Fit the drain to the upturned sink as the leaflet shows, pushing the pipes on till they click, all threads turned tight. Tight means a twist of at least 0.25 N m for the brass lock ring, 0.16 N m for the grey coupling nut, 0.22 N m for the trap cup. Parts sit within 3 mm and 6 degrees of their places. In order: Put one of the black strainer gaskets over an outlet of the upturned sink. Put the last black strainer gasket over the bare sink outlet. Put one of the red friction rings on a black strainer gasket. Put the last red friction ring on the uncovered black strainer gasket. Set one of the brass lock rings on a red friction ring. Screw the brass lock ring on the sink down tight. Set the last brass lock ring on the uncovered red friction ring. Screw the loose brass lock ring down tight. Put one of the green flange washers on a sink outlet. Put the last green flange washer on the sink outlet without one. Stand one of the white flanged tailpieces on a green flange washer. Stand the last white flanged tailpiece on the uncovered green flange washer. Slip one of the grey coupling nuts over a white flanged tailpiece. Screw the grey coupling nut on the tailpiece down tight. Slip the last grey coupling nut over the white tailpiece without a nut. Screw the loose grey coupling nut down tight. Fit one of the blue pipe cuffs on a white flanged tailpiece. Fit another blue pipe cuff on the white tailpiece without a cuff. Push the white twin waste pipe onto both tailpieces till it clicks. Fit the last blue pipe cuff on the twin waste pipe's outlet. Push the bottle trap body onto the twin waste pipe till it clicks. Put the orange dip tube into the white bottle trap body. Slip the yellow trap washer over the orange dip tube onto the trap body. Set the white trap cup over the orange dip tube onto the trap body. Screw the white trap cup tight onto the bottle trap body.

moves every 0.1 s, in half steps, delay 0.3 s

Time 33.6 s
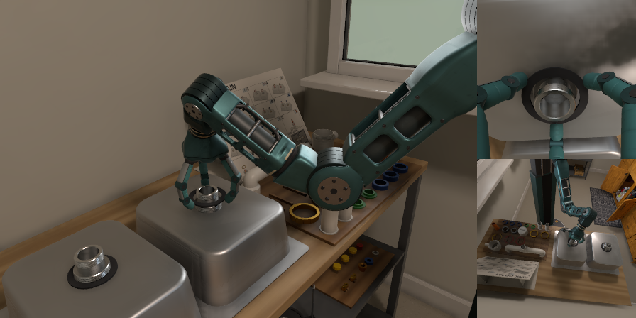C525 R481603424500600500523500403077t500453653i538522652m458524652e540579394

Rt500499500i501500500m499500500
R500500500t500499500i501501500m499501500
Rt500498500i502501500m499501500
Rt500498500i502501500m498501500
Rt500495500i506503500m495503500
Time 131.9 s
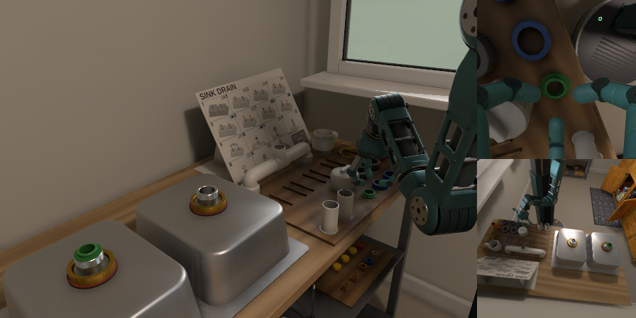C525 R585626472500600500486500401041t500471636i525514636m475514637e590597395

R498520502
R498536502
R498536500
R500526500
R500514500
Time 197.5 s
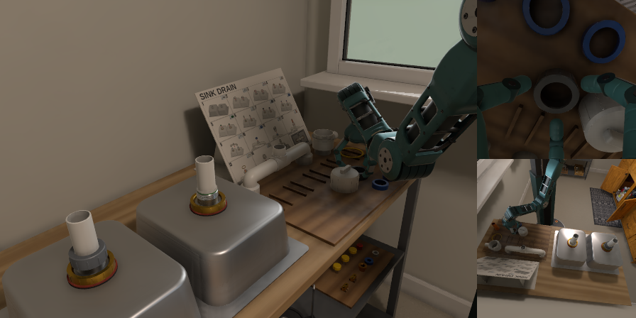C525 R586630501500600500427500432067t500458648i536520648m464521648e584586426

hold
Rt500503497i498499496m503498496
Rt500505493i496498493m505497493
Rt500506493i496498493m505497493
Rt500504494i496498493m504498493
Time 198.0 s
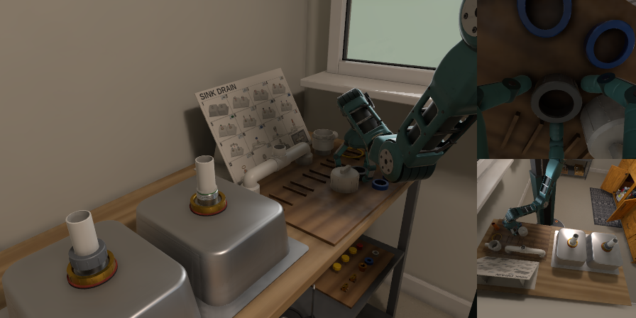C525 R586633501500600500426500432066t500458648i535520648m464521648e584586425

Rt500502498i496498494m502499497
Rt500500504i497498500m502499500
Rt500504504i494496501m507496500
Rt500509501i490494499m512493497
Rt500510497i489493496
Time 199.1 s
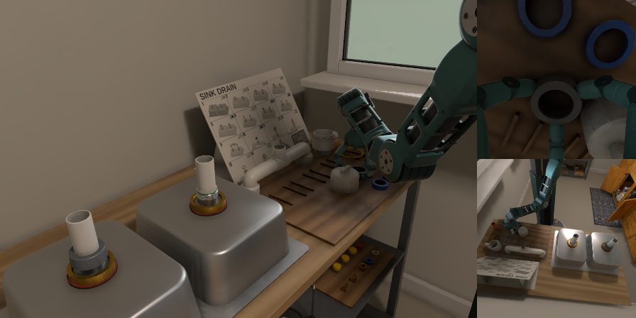C525 R586633501500600500427500432052t500465645i529517641m471517641e584586425

R500472500e500470500
R500458500e500460500
R500450498t500510496i490494497m511493496e500458502
R500450500e500458502
R500456500e500458502
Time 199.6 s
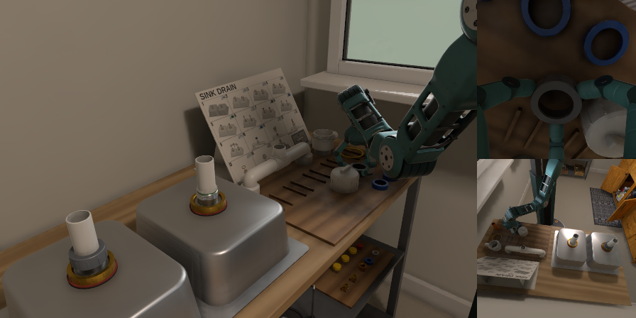C525 R586630501500600500427500432052t500465645i529517641m471517641e584583425

R500458500e500458500
R500458500e500458500
R500460500e500458500
R500460500e500458500
R500460500e500458500
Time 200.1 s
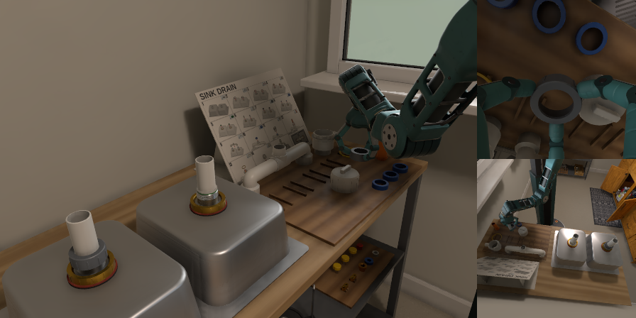C525 R586617501500600500426500432052t500465645i529517641m471517641e584571425

R500460500m510493496e500458500
R500468500e500460498
R500482500e500472498
R500494498
hold
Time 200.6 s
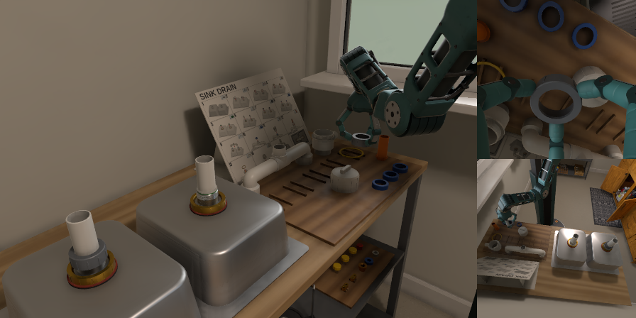C525 R586605501500600500427500432052t500465645i529517641m471517641e584560425

Rm510493496
Rm510493497
Ri491494497m510493497
R496490498500498500500t500510495i491494497m510493496
R489476493500494500500i491494497m510493496
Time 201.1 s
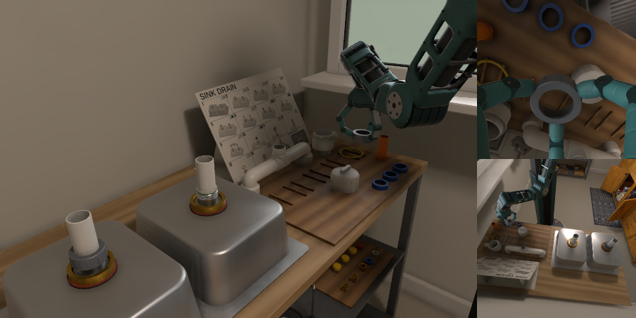C525 R586603501500600500426500432052t500465645i529517641m471517641e584556425

R474462480500488500500i490494497m510493496
R453454466500478500500t500510496m510493496
R436454453500468500500m510493496
R429460448498464500500i491494496m510493496
R429464448498464500500i491494496m510493496
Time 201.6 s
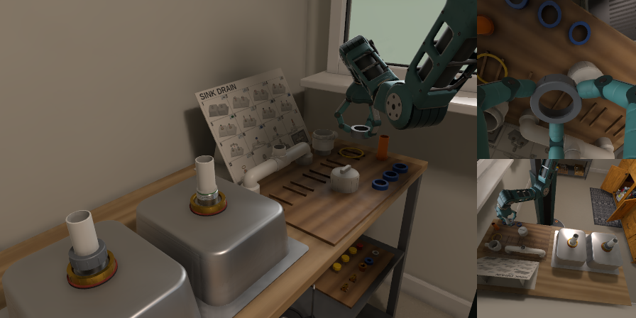C525 R583598499500600500430500429052t500465644i529517642m471517642e583557423

R427468448500464500500i491494496m510493496
R429472448500464500500i491494496m509493496
R429472448498466500500i491494496m509493496
R429474448498466500500i491494497m509493496
R427476448498464502500i491494497m509492496
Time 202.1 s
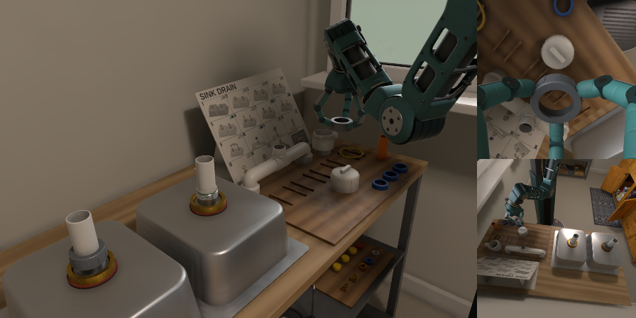C525 R564588485501600501457501410052t500465644i529517642m471517642e578560415

R428476450498464502500i491494497m509492496
R430478450498464500500i491494496m509493496
R427478448500464500500i491494496m509493496
R427480448500464502500i491494496m509493496
R427480448498464502500i491494497m509493496
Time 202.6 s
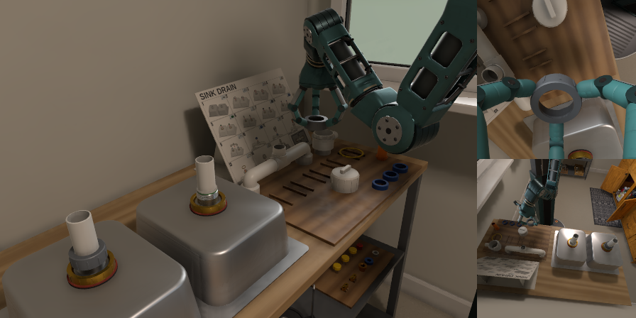C525 R544580471500600500489500401052t500465644i530517642m471517642e573561409

R429482448498466500500i491494497m509493496
R430484450500466500500i491494497m509493496
R428484450500464500500i491494497m509493497
R427484448498464500500i491494497m509493497
R429486448498464502500m509493497
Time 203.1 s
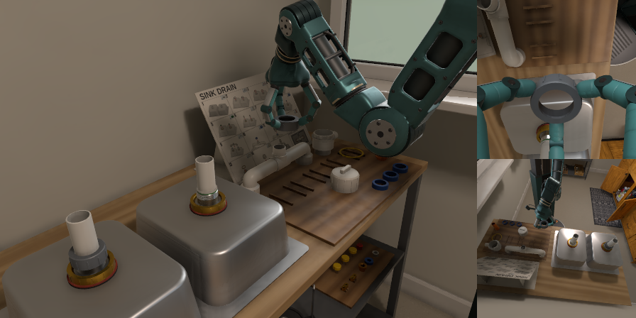C525 R524575456500600500523500403052t500465644i530517642m471517642e565560406

R429488448498464502500i491494496m509492496
R429490448500466500500i491494496m509492496
R427492448500466500500i491494496m509492496
R429496448498464502500m509492496
R430500450498464502500m509492496
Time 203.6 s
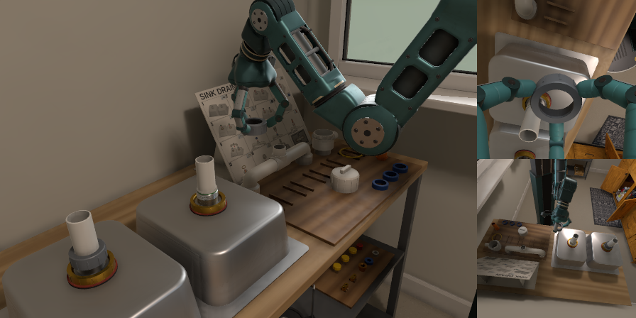C525 R504571442500600500555500417052t500465644i529517642m470517642e556558403

R434508451500466502500m509492496
R445516460500474502500m509492496
R466526475500484500500m509492496
R485524489500492500500m509492496
Rm509492496
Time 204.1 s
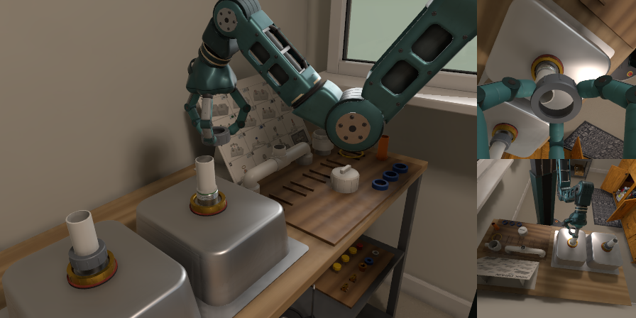C525 R485571428500600500580500439052t500465644i529517642m470517642e547554399

R502502502498500502500m509492496
Rm509492496
R500500500m509492496
R500508500m509492496
R500526500502500502500m509492496
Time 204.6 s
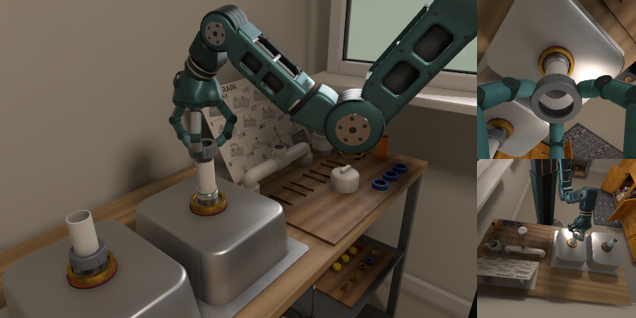C525 R480575424500600500584500446052t500465644i529517642m470517642e547554397

R500544502504500502500m509492496
R500552502m509492496
R500556500m509492496
R500556498m509492496
R500552498m509492496
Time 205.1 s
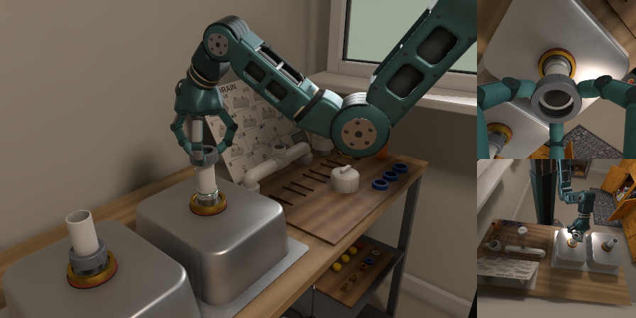C525 R480581425499600501584501446052t500465644i529517642m470517642e550556396

R500542500m509492496
R502532500m509492496
R502522500m509492496
R500512500500506502500m509492496
R500504500500522502500m509492496
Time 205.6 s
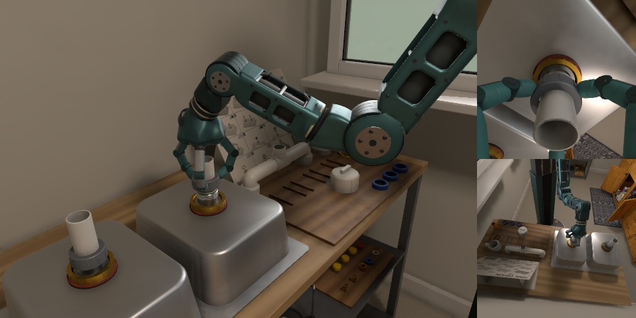C525 R480595424500600501584501446052t500465644i529517642m470517642e555559395

R498500500500532500500m509492496
R498500500500536500500m509492496
R498500500500536500500i491494497m509492496
R498500500500536500500m509492496
R498500500502536500500m509492496
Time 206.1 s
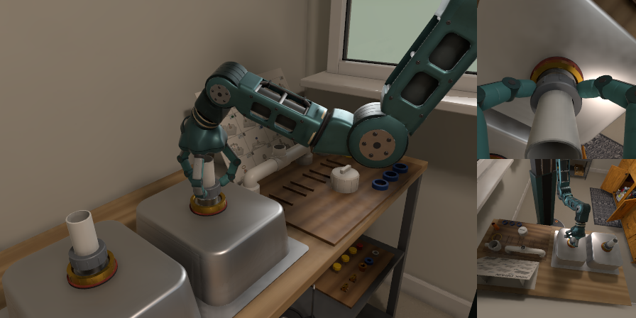C525 R480598424499600501576502435052t500465644i529517642m470517642e555559394

R500500500500536500500m509492496
R500500500500534500500m509492496
R500500500500534500500m509492496
R500500500500536500500m509492496
R498500500500536498500m509492496
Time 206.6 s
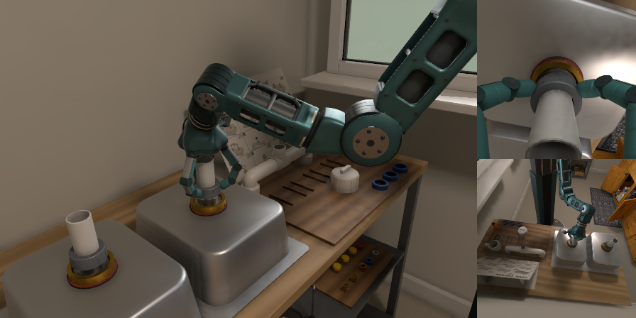C525 R480598424499600502549502413052t500465644i530517642m470517642e551557392

R500500500500534498500m509492496
R500500500500534500500m509492496
R500500500500536500500m509492496
R500500500500536500500m509492496
R500500500500536500500m509492496
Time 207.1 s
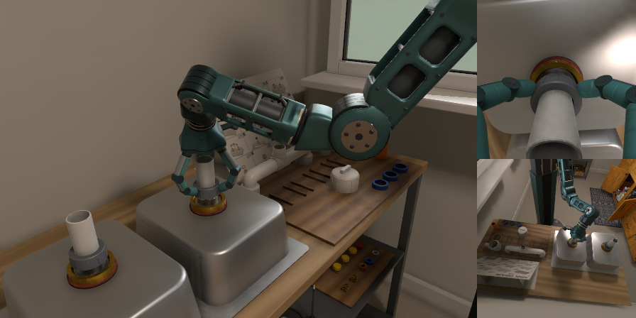C525 R480598424500600502518502402052t500465644i530517642m470517642e546554392

R500500500500536498500m509492496
R500500500500534498500m509492496
R500500500500534500500m509492496
R500500500500536500500m509492496
R500500500500536500500m509492496
